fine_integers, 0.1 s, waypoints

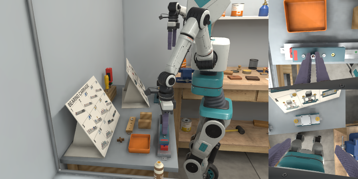R 302 -38 387, 0 0 -100, 0 -100 0, 128. L 189 576 80, 1 0 -100, 37 -93 0, 12. Base. Camera -16 1461 623, 35 -87 -34, -93 -37 -2
30195,-3781,38745,-31403,-10,-9,12800,18939,57591,8027,30821,5920,104,1178,0,0,0

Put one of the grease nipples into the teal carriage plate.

30197,-3784,38712,-31404,-4,-4,12800,18998,57575,7766,30382,7673,21,0,0,1,1
